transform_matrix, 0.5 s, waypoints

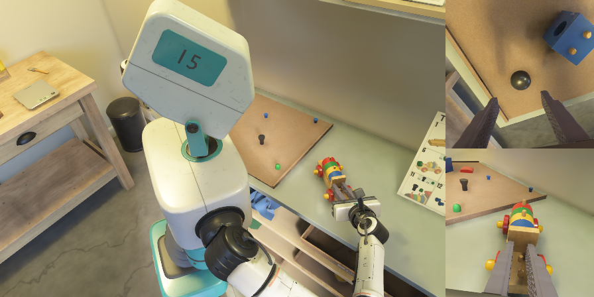R 492 -11 55, 23 88 -42, 97 -26 0, 20. L 142 639 88, -33 -10 -94, 26 -97 1, 68. Base. Camera -5 -581 987, 15 69 -70, 94 -32 -12
right matrix: 0.111 0.967 0.231 0.492 0.408 -0.256 0.876 -0.011 0.906 -0.003 -0.423 0.055; gripper: 0.020
left matrix: 0.907 0.257 -0.335 0.142 0.239 -0.966 -0.097 0.639 -0.348 0.008 -0.937 0.088; gripper: 0.068
base: 0.000 0.000 0.000

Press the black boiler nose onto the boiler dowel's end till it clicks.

right matrix: 0.112 0.967 0.231 0.492 0.408 -0.256 0.876 -0.011 0.906 -0.004 -0.423 0.054
left matrix: 0.907 0.257 -0.333 0.143 0.241 -0.966 -0.088 0.639 -0.345 0.000 -0.939 0.063
